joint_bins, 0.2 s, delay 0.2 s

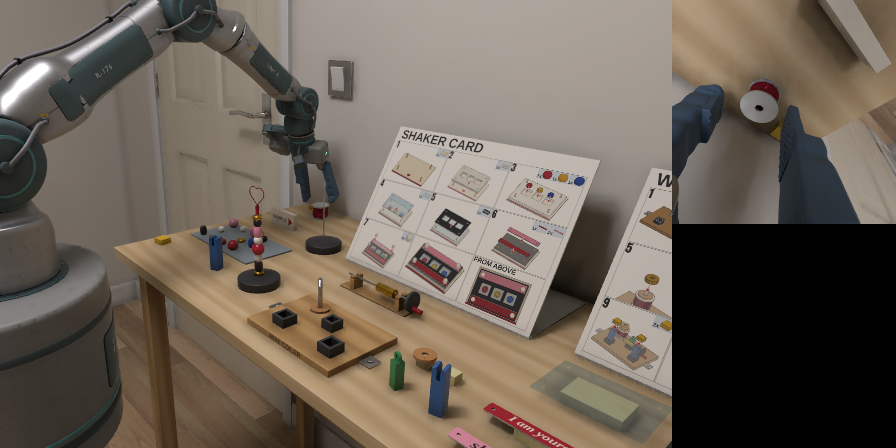R joints -32 54 71 5 40 -18, 660 404 858, 19 19 -97, -71 70 0, 60. Torso joints 148. Base. Camera 177 -872 1245, 38 87 -32, 92 -40 2

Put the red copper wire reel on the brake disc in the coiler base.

128 134 124 128 126 128 169 128 128 128 128
